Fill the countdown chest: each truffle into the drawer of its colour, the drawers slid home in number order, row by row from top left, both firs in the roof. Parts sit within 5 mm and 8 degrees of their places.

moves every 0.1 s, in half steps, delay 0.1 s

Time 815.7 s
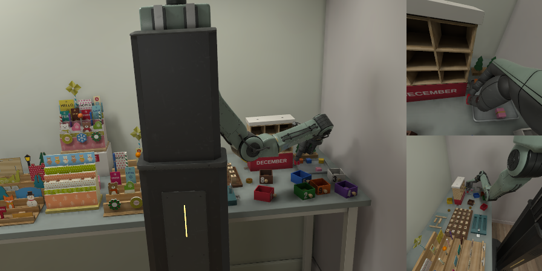C519 R597674668463591517541500591000t519546648i522566650m508553583r487549574e531632597

R440488421500506502500t501507498i501493498m500500497r500501497
R436488418500506502500m500501497
R436488418500506502500r500501498
R438488419500506502500r500501498
R438488419498506504500m500500499
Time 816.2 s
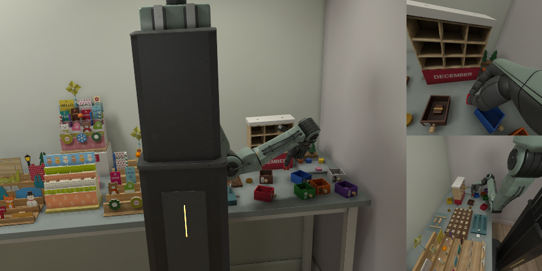C519 R581670646464591520547499588000t519546649i522566651m508553579r487550571e511644585

R438488419498508504500
R438488419500508502500
R438490419500506502500
R440494419498506502500
R446500427498504502500
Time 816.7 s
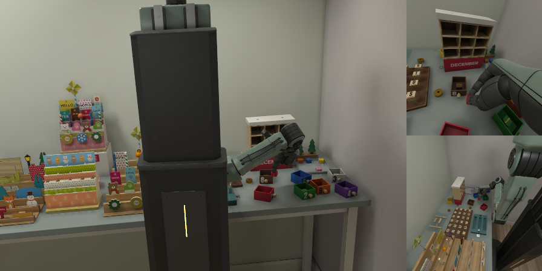C519 R563667624466591523554499584000t519546649i522566651m508554578r487551569e491648577

R453506439498502502500
R467518459
R483528476500500502500
R494520490t501506498i501494498
Rt501504499i500496499m500500501r500499501
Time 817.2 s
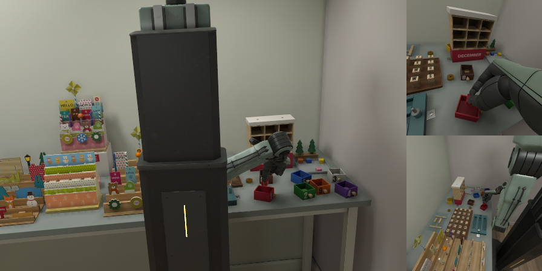C519 R553670610466591524557499582000t519546649i522566651m508553578r487551569e478649576

Rm500499502r500499502
Rm500499503r500499503
R500506498
R498528498
R494548498
